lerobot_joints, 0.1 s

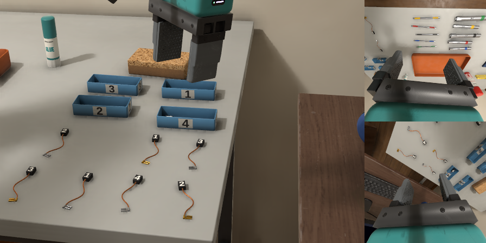R joints -8 41 89 -16 57 52, 673 -215 160, -6 10 -99, 55 83 5, 60. L joints -12 20 113 -25 54 28, 539 241 245, 0 0 -100, 0 100 0, 94. Camera 75 -432 432, 82 30 -49, 34 -94 -2
{"right_j1.pos": -8.0, "right_j2.pos": 41.0, "right_j3.pos": 88.5, "right_j4.pos": -16.4, "right_j5.pos": 57.4, "right_j6.pos": 51.6, "right_grip.pos": 64, "left_j1.pos": -12.3, "left_j2.pos": 20.2, "left_j3.pos": 113.3, "left_j4.pos": -24.6, "left_j5.pos": 53.6, "left_j6.pos": 28.2, "left_grip.pos": 100}

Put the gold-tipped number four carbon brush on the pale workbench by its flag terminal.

{"right_j1.pos": -7.6, "right_j2.pos": 44.1, "right_j3.pos": 83.1, "right_j4.pos": -14.1, "right_j5.pos": 59.5, "right_j6.pos": 58.0, "right_grip.pos": 64, "left_j1.pos": -12.3, "left_j2.pos": 20.2, "left_j3.pos": 113.2, "left_j4.pos": -24.6, "left_j5.pos": 53.6, "left_j6.pos": 28.2, "left_grip.pos": 100}
